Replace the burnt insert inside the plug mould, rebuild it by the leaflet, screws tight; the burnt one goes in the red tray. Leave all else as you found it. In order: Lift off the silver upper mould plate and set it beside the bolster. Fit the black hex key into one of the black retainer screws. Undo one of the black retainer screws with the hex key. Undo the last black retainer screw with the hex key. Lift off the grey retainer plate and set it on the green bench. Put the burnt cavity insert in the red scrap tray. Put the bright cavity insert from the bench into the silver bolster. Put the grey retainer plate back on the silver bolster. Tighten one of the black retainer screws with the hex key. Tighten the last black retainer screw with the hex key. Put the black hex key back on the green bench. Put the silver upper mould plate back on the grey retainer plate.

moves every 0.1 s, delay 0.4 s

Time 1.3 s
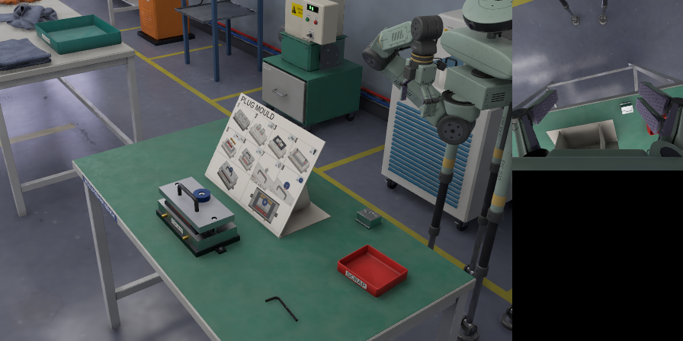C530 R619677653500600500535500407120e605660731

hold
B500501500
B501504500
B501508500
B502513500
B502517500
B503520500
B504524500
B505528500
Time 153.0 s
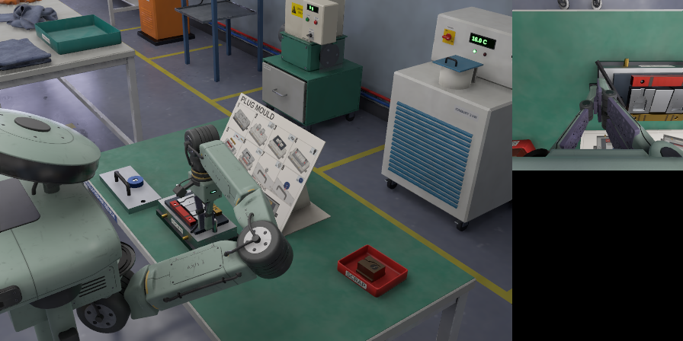C530 R462720564501600501444500583000e503677489

R550500516
R554500494
R545500470
R527500454
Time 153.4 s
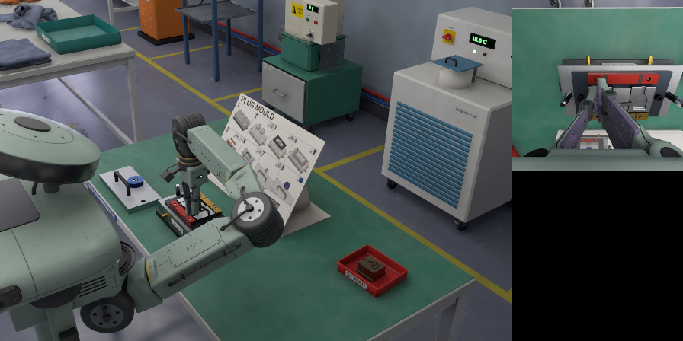C530 R460720584500600499444501583000e500677505

R501500447
R479500450e499496457
R459500466
R447500484
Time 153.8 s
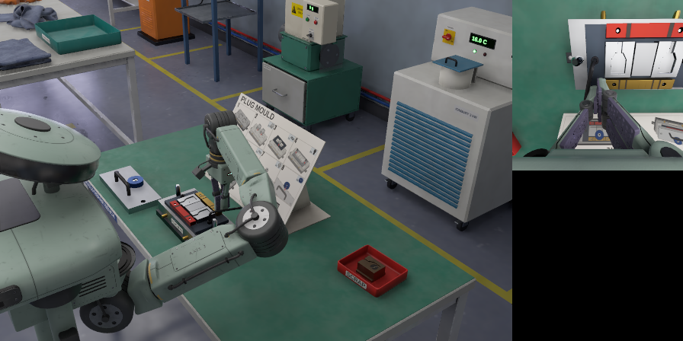C530 R479720579499600500444500583000e504681492

R446500510
R454500531
R471500548e492494560
R490500556e492502557
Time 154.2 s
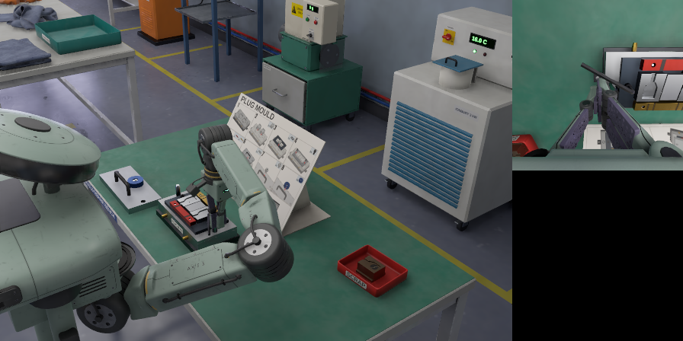C530 R469720562500600501444499583000e503678481

R511500551e493505541
R525500542
R533500527
R538501518
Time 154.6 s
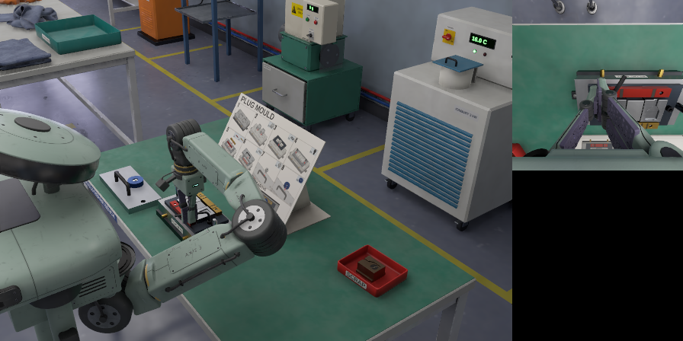C530 R454720575501600499444501583000e500675502

R539501508
R537501500
R535500494
R532501490
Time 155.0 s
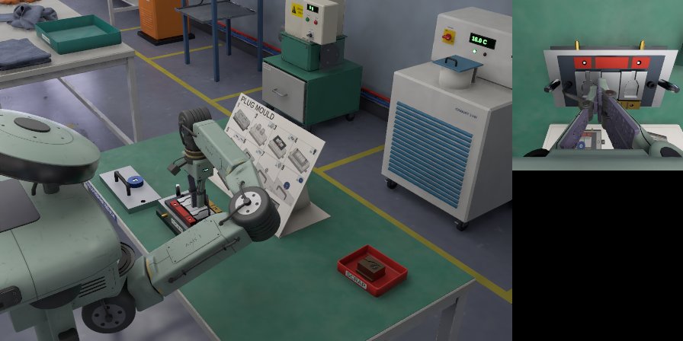C530 R462719590499600499444500583000e499677509

R529501488
R526501486
R522501486
R519501487
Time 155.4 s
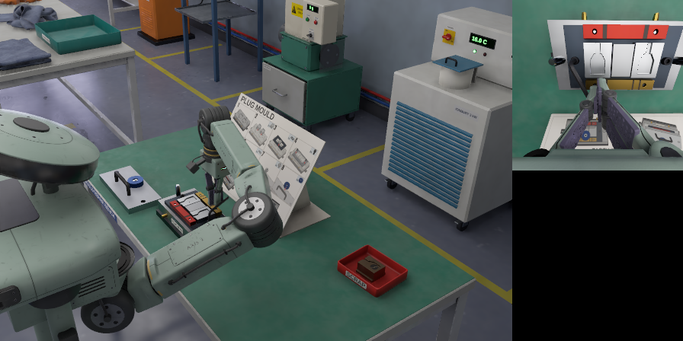C530 R473719590498600500443499582000e501679505

R517501490
hold
hold
hold
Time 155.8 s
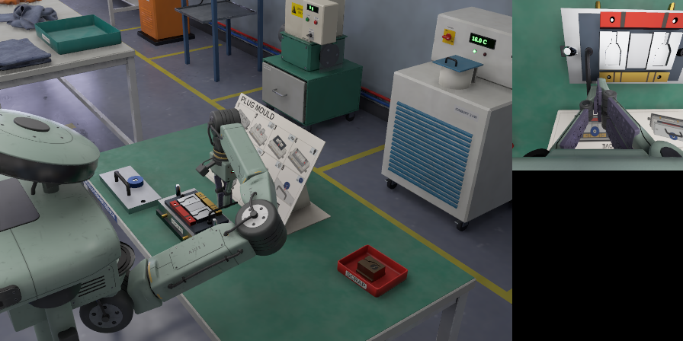C530 R478719587498600501443497582000e503680501

R513500492
hold
hold
R510500497
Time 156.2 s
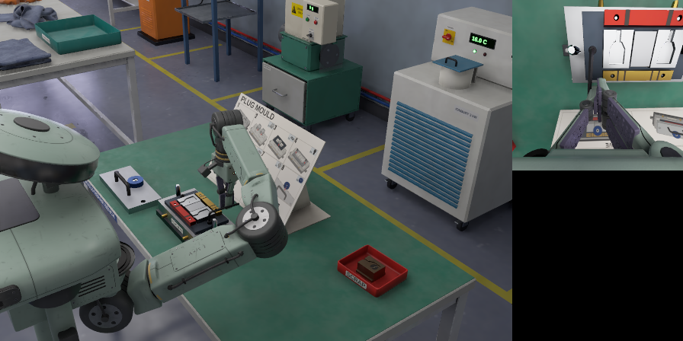C530 R479720586497600502444497583000e503680500

R507500501
R504500505
R502499507
R500492505
R499483502
R499477500
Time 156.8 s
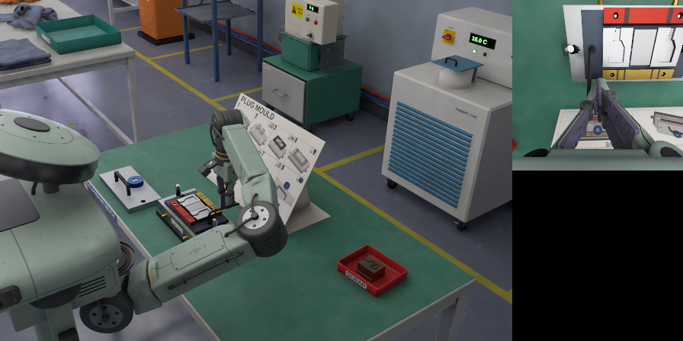C530 R479720587498600501444498583000e502680502

R500478500499503500519
R500487501500520500500
R500495500500539500500
R500500499500550499500e495488496
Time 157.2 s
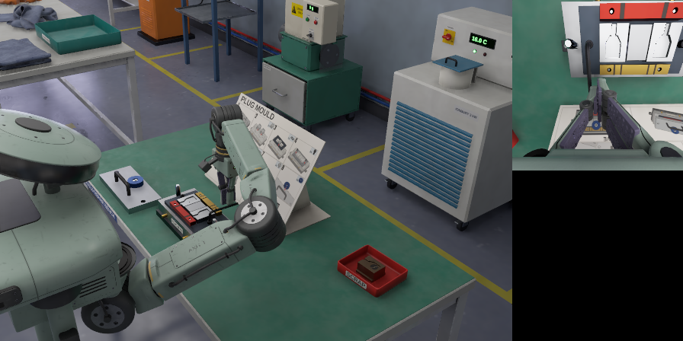C530 R479715589500600500444500583000e501677504

R500500500500552500500e497493498
R500500500500553500500e500500500
R501500500500553500500e501501500
R500500500500553500500e499498499
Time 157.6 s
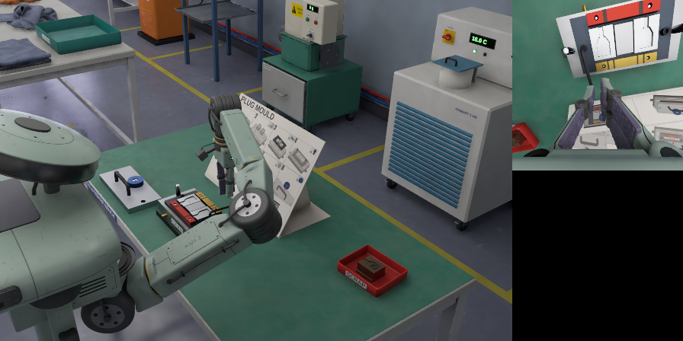C530 R479710589500600500477500597018e498672504

R500500500500553500500e500499500
R500500500500552500500e500500499
R500500500500551500500e501502500
R500500500500553500500e500500499
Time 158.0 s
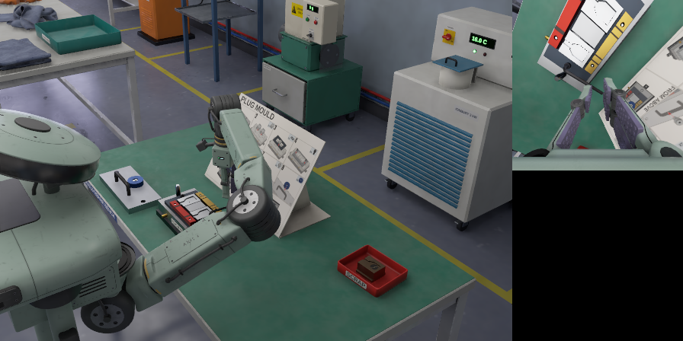C530 R479710589500600499549501587019e498671504

R500500500500553500500e501502501
R500500500500553500500
R501500499500549500500e502503497
R505501489500536500500e505506490
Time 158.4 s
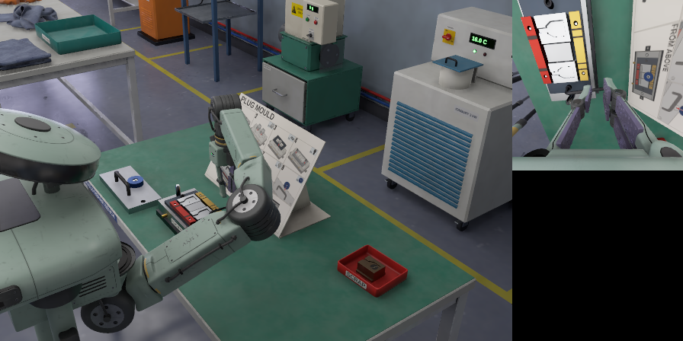C530 R479710589500600499595501533019e498672504

R510504479500524500500e508507479
R514504469500518500500e506500467
R516504465500518500500
R517505462500519500500
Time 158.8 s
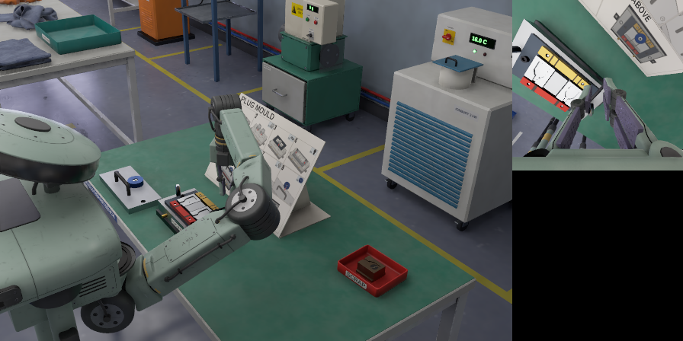C530 R479710589499600500593501463019e499672502

R518505462500519500500
R517505462499518500500
R517505463499518500500
R517505463499519500500
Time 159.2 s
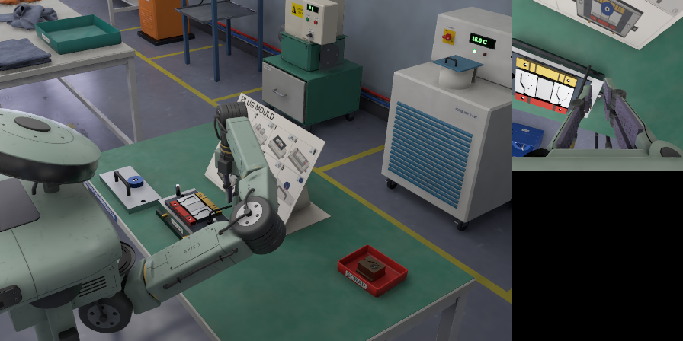C530 R485712576500600500579501439019e501672487

R517505463500519500500
R516505466500517501500
R512504473499513501500
R507502484499508500500
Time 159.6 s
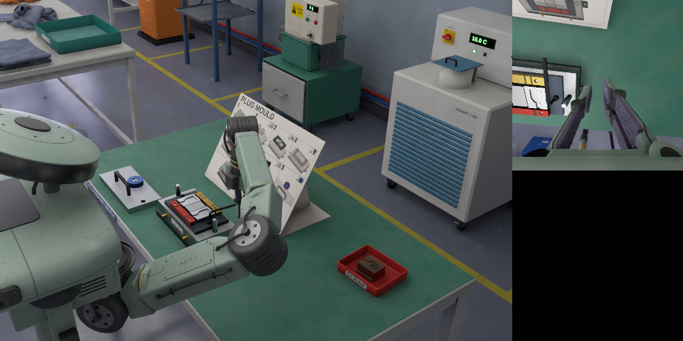C530 R492714561500600500561500420019e500672470

R503501494
hold
hold
hold
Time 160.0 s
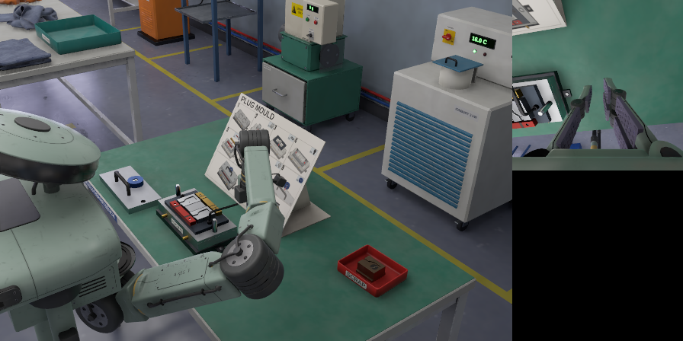C530 R498716548499600500542501409019e497672459

hold
R499500500500501501500
R495503501501503503500
R489507502501507507500
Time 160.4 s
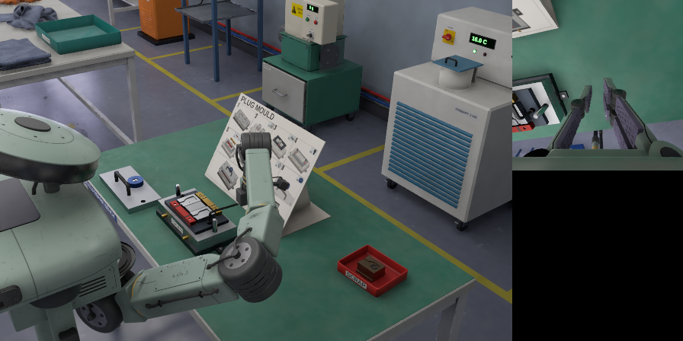C530 R499716547500600500541500409019e497672459

R480512503502512513500e501505495
R472515504503517519500e500506493
R465516506502523525500e500507490
R459513509500529530500e500509489
R456507512498534535500e500510487
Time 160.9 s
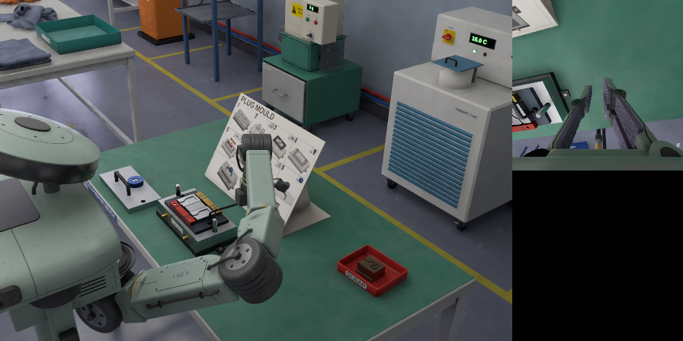C530 R496718548493600501534504406019e497674458

R457500514495539539500e500513486
R461492518490542544500e500513484
R469486521486544548500e499514484
R480481524483544550500e498514483
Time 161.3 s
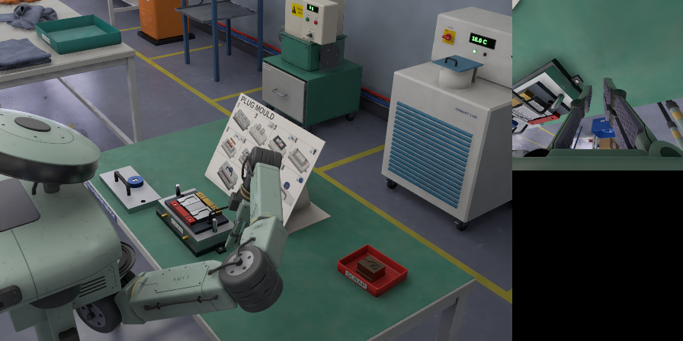C530 R481724551460591511497510401019e497677454

R493479525480542551500
R505479525478539552500
R516483523478535550500
R523488520478531547500
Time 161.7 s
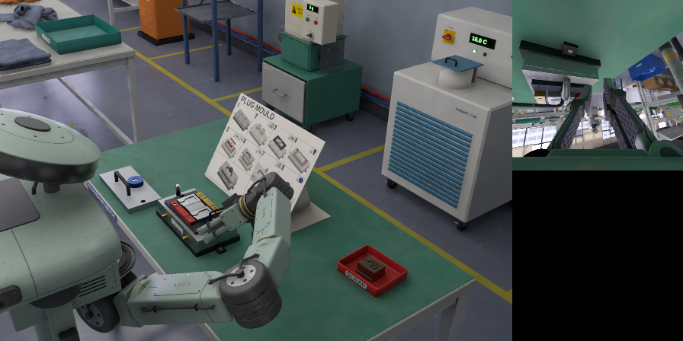C530 R466720558426558534445476420019e497681447

R527493517480527544500
R527498513483522538500
R523502508487517530500
R517503505491512522500
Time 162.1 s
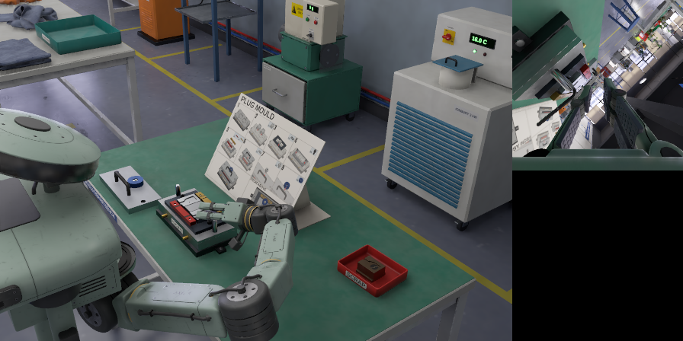C530 R469713568425519563453418469019e496686442

R511502503495507513500
hold
hold
R500500500500500500500
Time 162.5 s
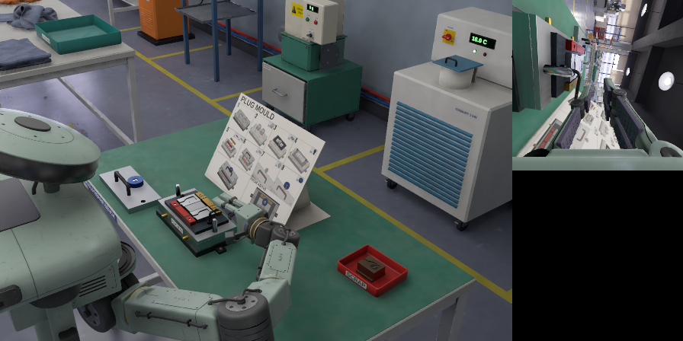C530 R479712573440502580494400498019e495689438

hold
R500501500
R498508502
R497515503
R497518504
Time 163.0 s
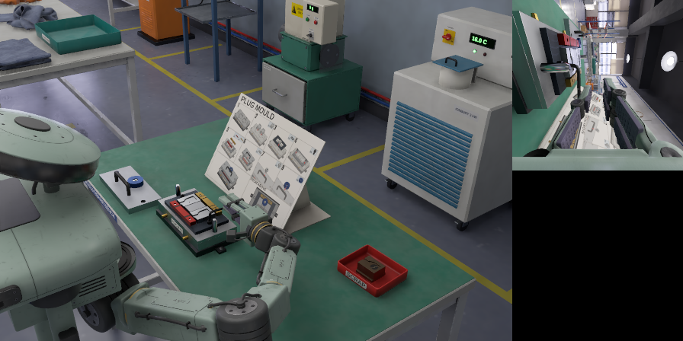C530 R481712574443500583502400501019e495690438

R498517504
R498511503
R499507501
hold
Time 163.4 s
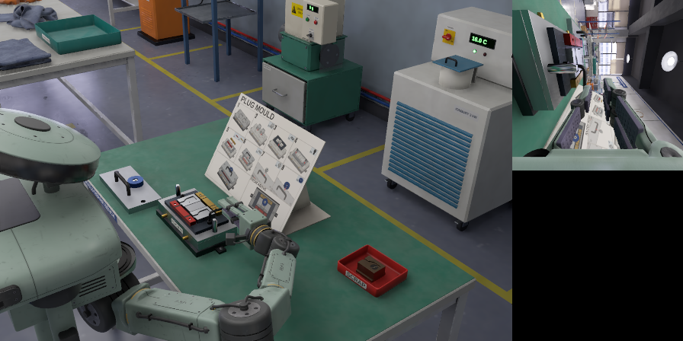C530 R480717575443500582502400501019e496693439

R500501500
hold
hold
hold
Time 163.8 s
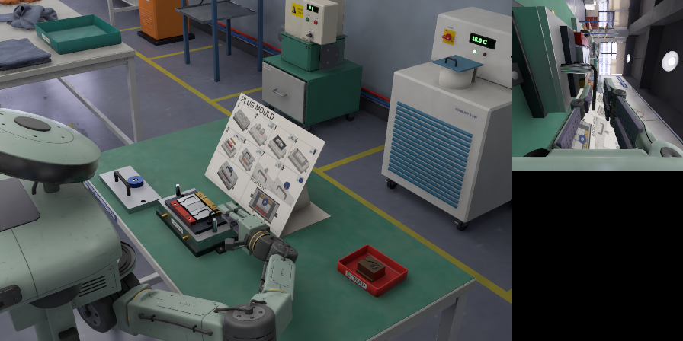C530 R479721575443500582502400501019e497695439

R498500505500499500500
R495501509499498500500
R494501511
R495501509
R497500505
hold
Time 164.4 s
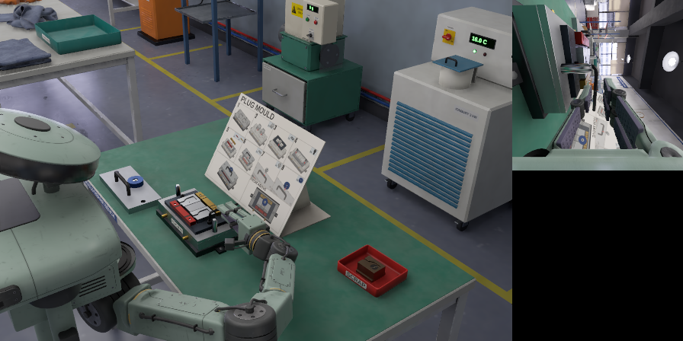C530 R478721577442500582502400502019e498695442

hold
R500500500500500500481
hold
hold
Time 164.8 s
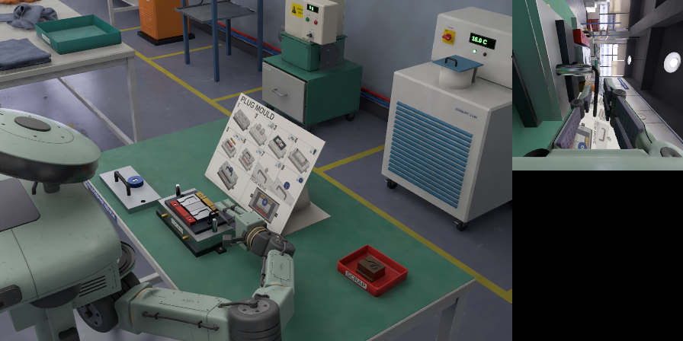C530 R477721579442501581502400502019e499695444

hold
hold
hold
hold
hold
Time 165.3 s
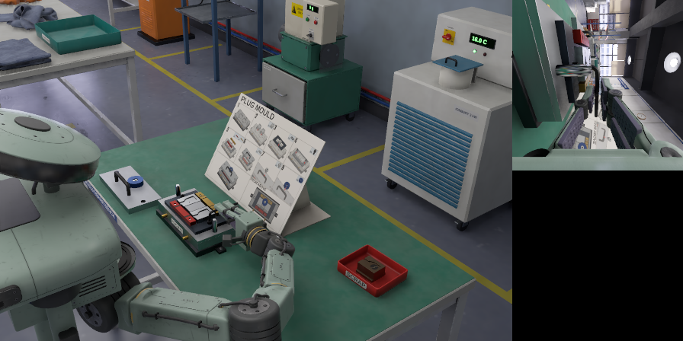C530 R477721579442501581502400502007e499695444

Re500508496
Re501518495
Re501526493
Re501528494
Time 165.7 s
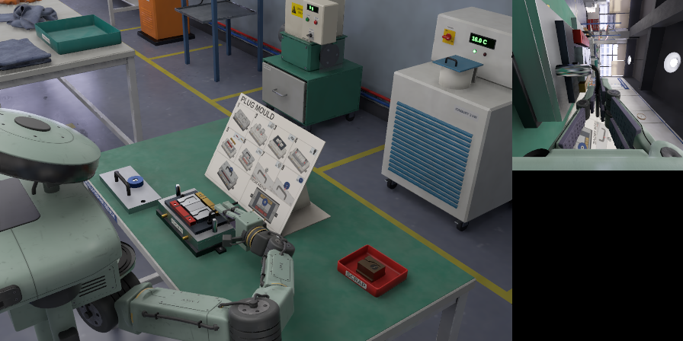C530 R477721579442501581502400502006e499695444

R501499500e500521494
R500495500e499505496
R500489500e499493500
R500480500e498485499
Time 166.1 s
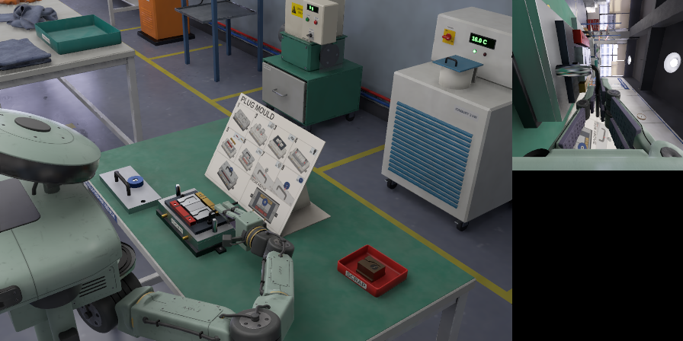C530 R477721579442501581502400502006e500704441

R500472499e497483499
R501468498e495480497
R502469496500500498500
R505478492499500493500
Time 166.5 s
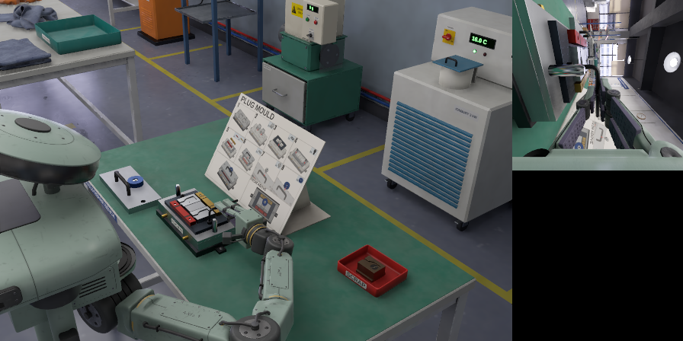C530 R477716579442501581502400502006e499703441

R508488487498500488500
R510496483497499484500
R511499480496498482500
R511501479496497481500
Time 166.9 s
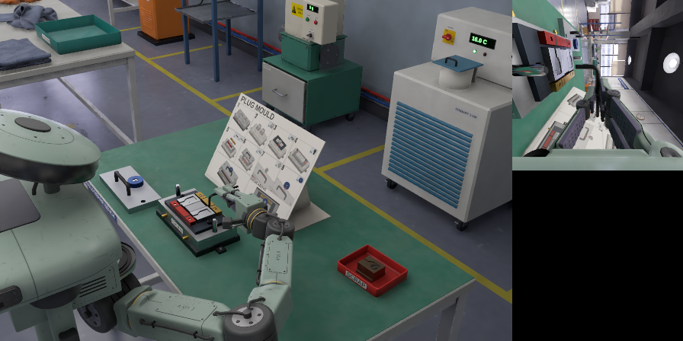C530 R478705578442504581497400503006e496693439

R512501479496496481500
R512501479496496482500
R511502479495495482500e488487494
R512501479495495482500e492495493
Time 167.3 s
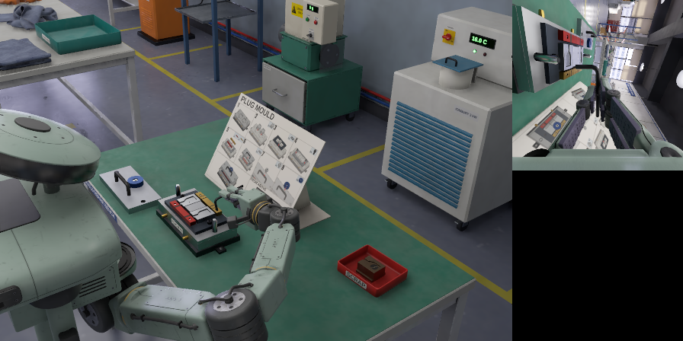C530 R482704570444522580473404508006e489681435

R512501479495494483500e494498494
R512501479495494483500e495500494
R512501479495493483500e497502495
R513501479495493483500e499503496
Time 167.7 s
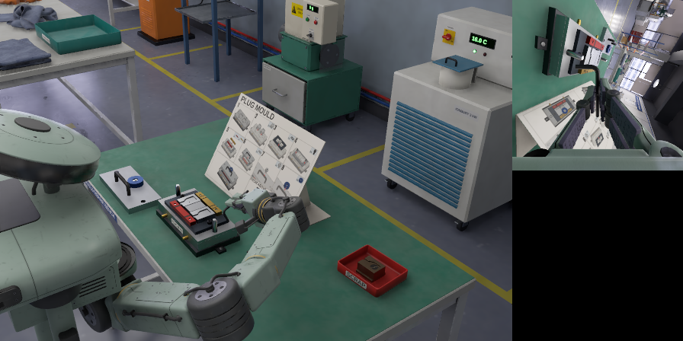C530 R487705561447541574449415510006e484675432

R513501479495492483500e499501498
R512501479494491483500e498498499
R512501479494491484500e499500500
R511501479493491485500e502504500
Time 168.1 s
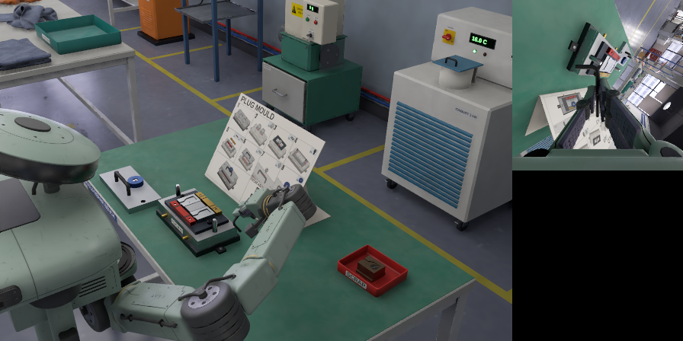C530 R492705552453558567429430510006e482675430

R512501478493490485500e503505500
R512500479493489485500e501498502
R512501480493489485500e497492502
R512501479492489486500e498493503
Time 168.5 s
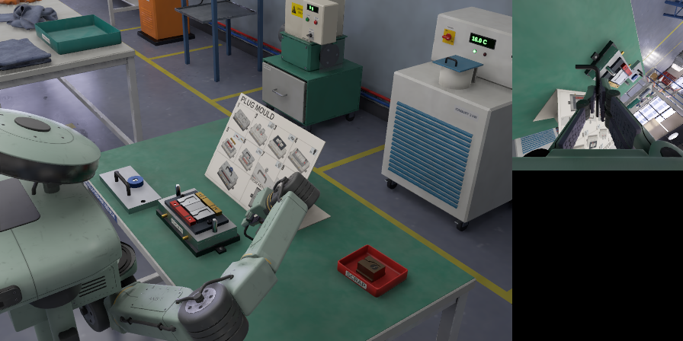C530 R497705544460573556414449505006e482676429

R512500478492489486500e502500502
R512500479492488487500e505504503
R512500479492488488500e503500503
R512501479491488488500e499494503
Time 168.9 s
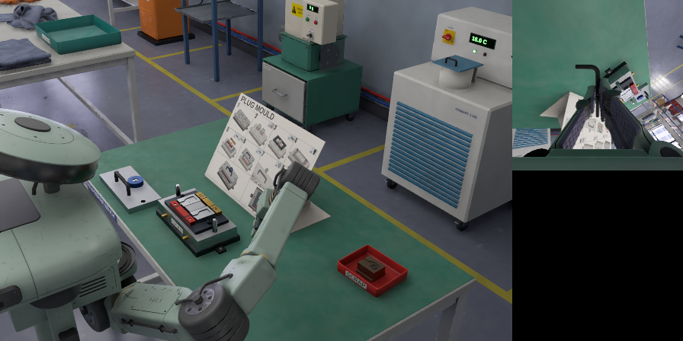C530 R503706535470585543405468495006e482675430

R512500478490487488500e497491503
R512501478490487489500e499495503
R512501478490487489500e504503503
R512500479490487490500e506507502
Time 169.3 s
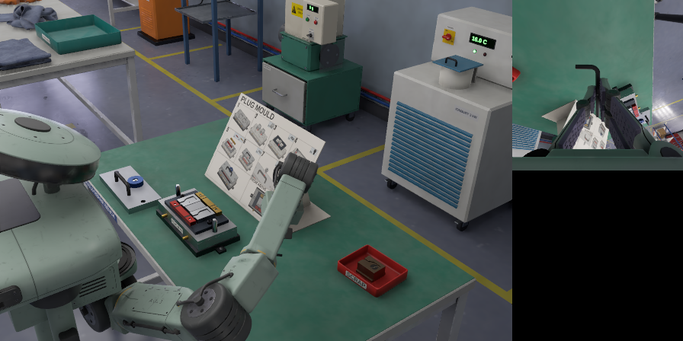C530 R508706526480594529403484482006e483675431

R512500479489487490500e504502503
R512500479489487491500
R510500483491481492500e497493501
R506500490495466495500e502503501
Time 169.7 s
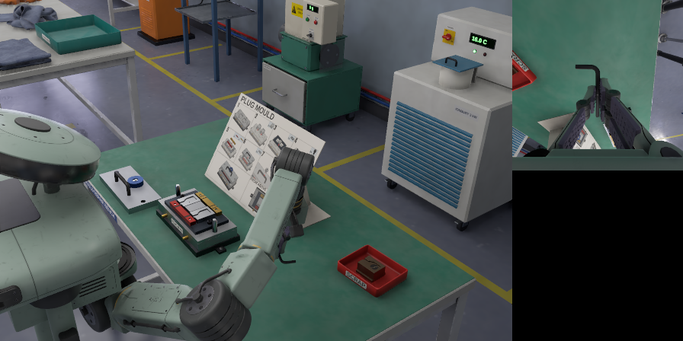C530 R513706517491599513406496465006e483676431

R502501497498452498500
R500501500500446500500e508511502
R500500500500444500500e505506501
R499499500500445500500e501500501
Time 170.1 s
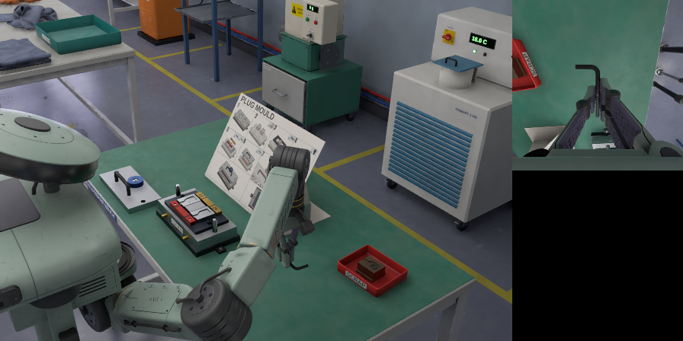C530 R517706510500600500421500438006e483675432

R500500501500444500500e498496500
R500500500499445500500e499498500
R500500500500445500500e500500500
R500501500500444500500e500501500
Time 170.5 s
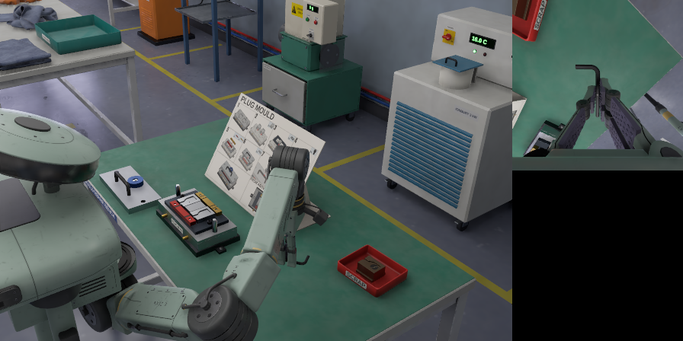C530 R517706510500600500487500401006e486679432

R500500500500445500500e501502500
R500499500500445500500e500500500
R500500500500444500500e501502500
R500500500500444500500e500500500
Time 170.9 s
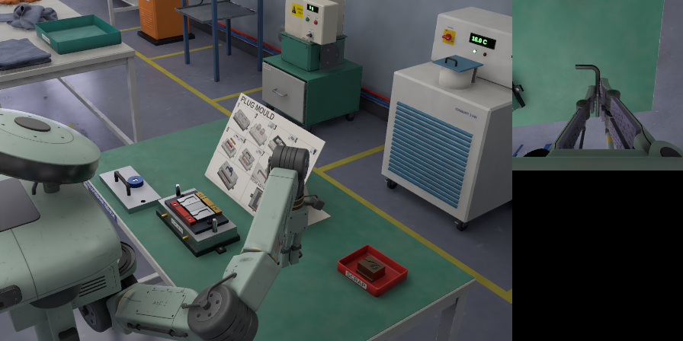C530 R517706510500600500560500420006e485678432

R500500500500445500500e498496500
R500500500500445500500e499498500
R500504500500453500500e498498499
R500513500500472500500e498502497
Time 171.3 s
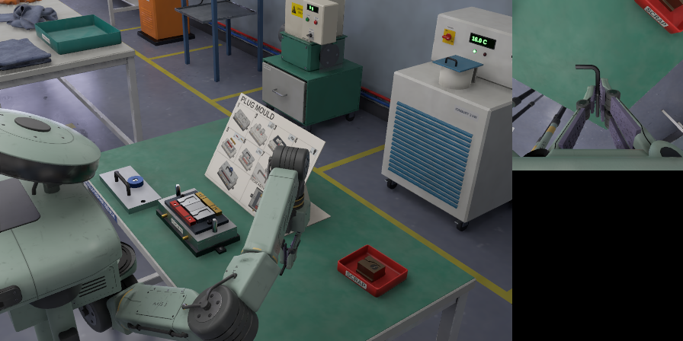C530 R517706510500600500599500486006e486679432

R500521500
R500526500
R500528500500500500500
R500527500
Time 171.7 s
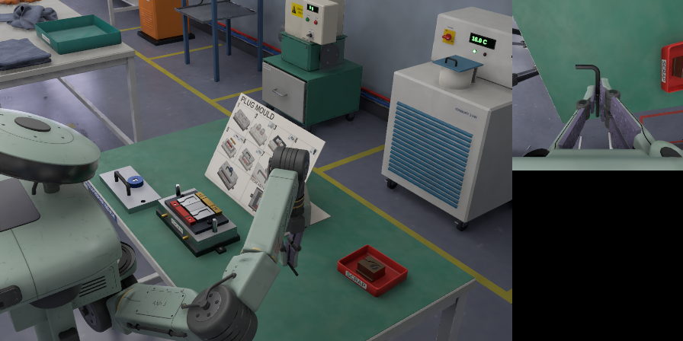C530 R517708510500600500588500547006e485678432

R500528500
R500528500
R500527500
R500527499
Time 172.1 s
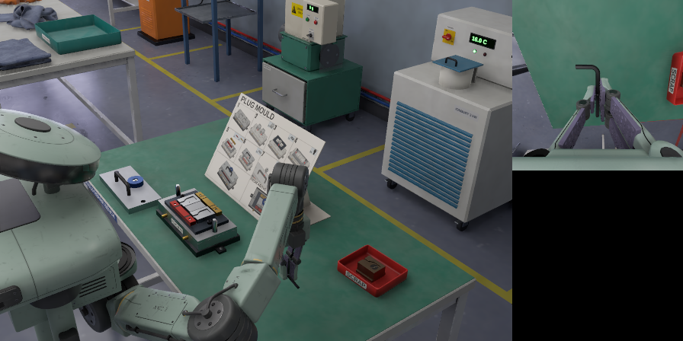C530 R517719510500600500588500548006e486683429

R500527500
R500526500
R500523500
R500516499
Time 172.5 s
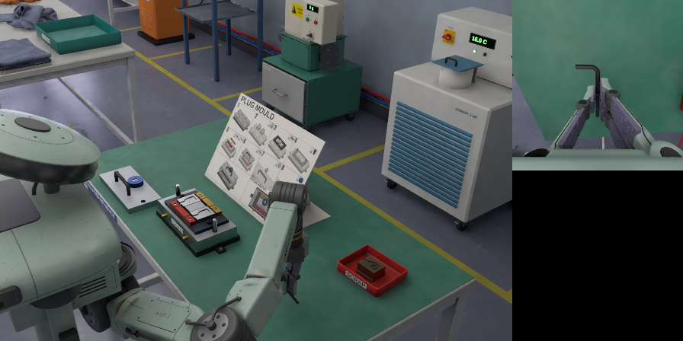C530 R517731510500600500588500548006e486689427

R500508500
hold
R500501500
hold
